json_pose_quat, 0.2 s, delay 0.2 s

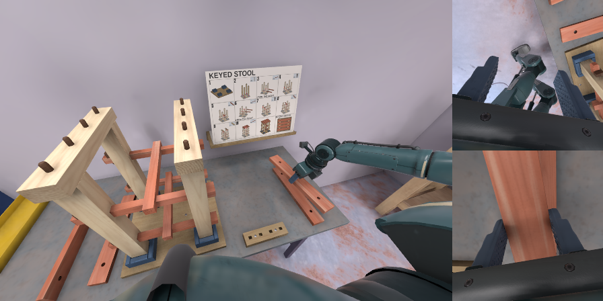R 440 -433 112, 23 7 -97, 19 -98 -3, 52. L 201 429 354, 0 0 -100, 81 -59 0, 71. Base. Head -15 41. Camera 111 -22 637, 73 -20 -65, -26 -97 0
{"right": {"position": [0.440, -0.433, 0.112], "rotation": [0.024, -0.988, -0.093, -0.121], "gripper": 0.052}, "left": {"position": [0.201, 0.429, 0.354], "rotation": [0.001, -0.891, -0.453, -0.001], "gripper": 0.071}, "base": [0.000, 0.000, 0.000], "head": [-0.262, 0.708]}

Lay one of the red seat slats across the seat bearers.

{"right": {"position": [0.445, -0.388, 0.206], "rotation": [0.067, -0.970, -0.199, -0.125], "gripper": 0.042}, "head": [-0.261, 0.708]}
